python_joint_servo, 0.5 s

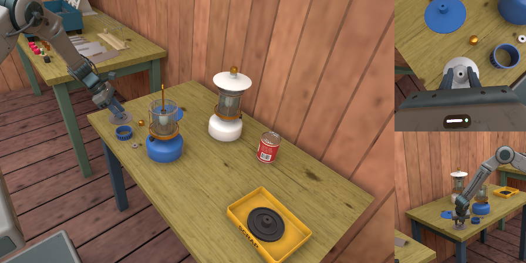R joints -29 57 13 89 -67 47 -54, 600 274 30, 42 -33 -84, -60 -80 1, 34. Torso joints 404. Base. Camera 257 -586 661, 52 58 -63, 77 -64 5
arm.servo_j([-0.510, 0.996, 0.225, 1.561, -1.161, 0.815, -0.946])
arm.gripper.move(0.034)
torso.move(0.404)
base.move(0.000, 0.000, 0.000)

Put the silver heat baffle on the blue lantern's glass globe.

arm.servo_j([-0.512, 1.002, 0.222, 1.560, -1.165, 0.811, -0.939])
arm.gripper.move(0.013)
